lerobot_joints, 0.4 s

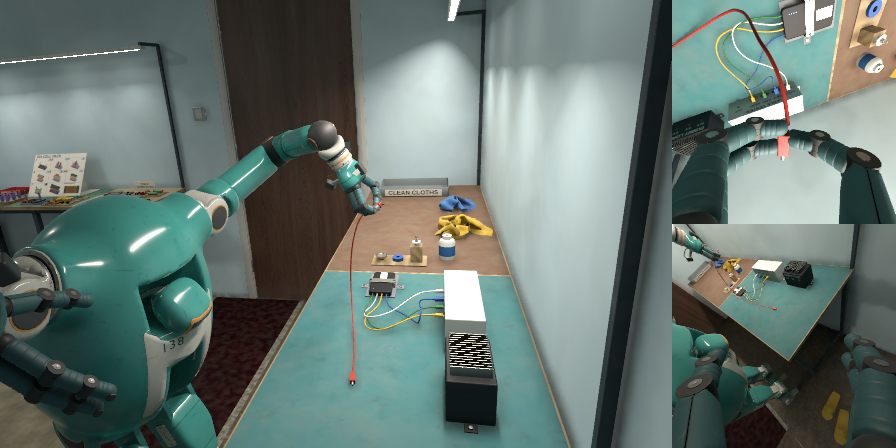R joints 11 81 51 113 132 -92 87, 331 -333 368, 29 73 -61, 73 -59 -35, 126, tips 0 -75 146, 12 74 147, -12 74 147. L joints 6 107 33 120 -93 87 120, 431 431 301, 48 23 -84, 8 95 31, 3, tips 0 12 129, 12 -5 129, -12 -11 130. Torso joints 454. Base. Camera 765 -618 631, -38 87 -31, 93 37 -7
{"right_j1.pos": 10.6, "right_j2.pos": 80.8, "right_j3.pos": 51.1, "right_j4.pos": 112.5, "right_j5.pos": 132.4, "right_j6.pos": -92.4, "right_j7.pos": 87.5, "right_grip.pos": 100, "right_thumb_x.pos": 0.0, "right_thumb_y.pos": -74.9, "right_thumb_z.pos": 145.6, "right_index_x.pos": 11.5, "right_index_y.pos": 73.6, "right_index_z.pos": 146.7, "right_middle_x.pos": -11.5, "right_middle_y.pos": 73.6, "right_middle_z.pos": 146.7, "left_j1.pos": 6.0, "left_j2.pos": 106.8, "left_j3.pos": 33.4, "left_j4.pos": 120.4, "left_j5.pos": -93.3, "left_j6.pos": 87.4, "left_j7.pos": 119.7, "left_grip.pos": 2, "left_thumb_x.pos": 0.0, "left_thumb_y.pos": 11.7, "left_thumb_z.pos": 129.1, "left_index_x.pos": 11.5, "left_index_y.pos": -4.6, "left_index_z.pos": 129.0, "left_middle_x.pos": -11.5, "left_middle_y.pos": -11.4, "left_middle_z.pos": 130.5, "t1.pos": 454.4, "forward.pos": 0.0, "left.pos": 0.0, "turn_left.pos": 0.0}

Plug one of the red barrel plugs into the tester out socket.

{"right_j1.pos": 10.7, "right_j2.pos": 80.8, "right_j3.pos": 51.3, "right_j4.pos": 112.5, "right_j5.pos": 132.5, "right_j6.pos": -92.5, "right_j7.pos": 87.6, "right_grip.pos": 100, "right_thumb_x.pos": 0.0, "right_thumb_y.pos": -74.9, "right_thumb_z.pos": 145.6, "right_index_x.pos": 11.5, "right_index_y.pos": 73.6, "right_index_z.pos": 146.8, "right_middle_x.pos": -11.5, "right_middle_y.pos": 73.6, "right_middle_z.pos": 146.8, "left_j1.pos": 24.6, "left_j2.pos": 105.2, "left_j3.pos": 10.8, "left_j4.pos": 121.0, "left_j5.pos": -92.9, "left_j6.pos": 86.6, "left_j7.pos": 121.7, "left_grip.pos": 0, "left_thumb_x.pos": 0.0, "left_thumb_y.pos": -5.0, "left_thumb_z.pos": 117.0, "left_index_x.pos": 11.5, "left_index_y.pos": 6.9, "left_index_z.pos": 121.3, "left_middle_x.pos": -11.5, "left_middle_y.pos": 5.1, "left_middle_z.pos": 121.0, "t1.pos": 453.4, "forward.pos": 0.0, "left.pos": 0.0, "turn_left.pos": 0.0}
